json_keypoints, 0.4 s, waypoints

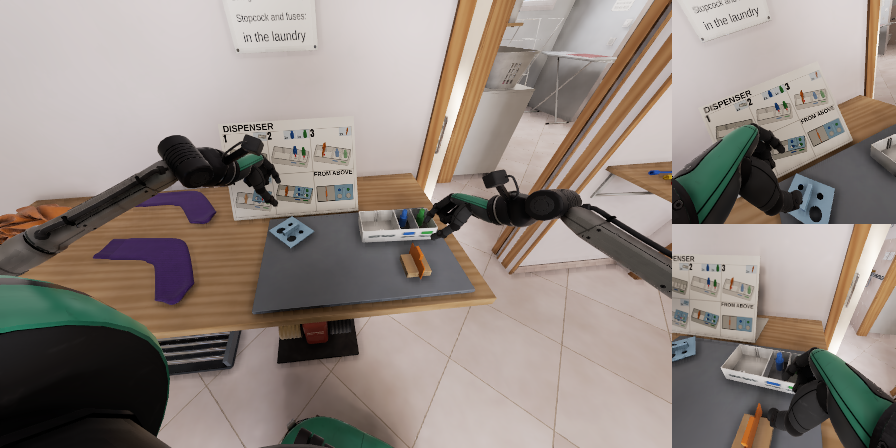R 574 -36 108, -17 55 -82, 95 32 1, 28, tips 15 17 124, 15 77 126, 7 43 74, -10 40 66, -21 39 60. L 496 345 184, 33 -25 -91, -89 -39 -22, 39, tips 15 -9 124, 15 -84 126, 6 -44 74, -10 -40 66, -22 -39 60. Base. Head 21 38. Camera 117 31 488, 69 28 -67, 36 -93 -3
{"right": {"points": [594.4, -102.2, 206.1, 551.0, -43.8, 107.6, 596.4, -28.5, 108.3], "thumb": [15.2, 17.2, 124.4], "index": [15.3, 76.9, 125.8], "middle": [6.6, 43.4, 74.2], "ring": [-9.6, 40.3, 65.8], "little": [-21.4, 39.2, 59.6]}, "left": {"points": [455.8, 374.6, 293.5, 469.3, 333.6, 177.7, 522.4, 356.7, 190.9], "thumb": [14.8, -9.4, 124.4], "index": [15.1, -84.0, 125.6], "middle": [6.2, -43.8, 74.1], "ring": [-10.1, -39.9, 65.8], "little": [-21.7, -38.8, 59.6]}, "base": [0.0, 0.0, 0.000], "head": [0.365, 0.658]}

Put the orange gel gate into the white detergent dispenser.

{"right": {"points": [545.3, -94.2, 207.9, 496.1, -46.4, 106.6, 539.4, -26.3, 106.3], "thumb": [15.3, 17.2, 124.4], "index": [15.3, 76.1, 125.8], "middle": [6.6, 43.4, 74.3], "ring": [-9.7, 40.2, 65.7], "little": [-21.2, 39.2, 59.7]}, "left": {"points": [455.9, 374.6, 293.5, 469.4, 333.8, 177.7, 522.5, 356.8, 190.9], "thumb": [14.7, -9.9, 124.4], "index": [15.0, -83.3, 125.7], "middle": [6.3, -44.0, 73.7], "ring": [-10.2, -39.9, 65.8], "little": [-21.5, -38.9, 59.7]}, "base": [-0.1, 0.0, 0.000]}
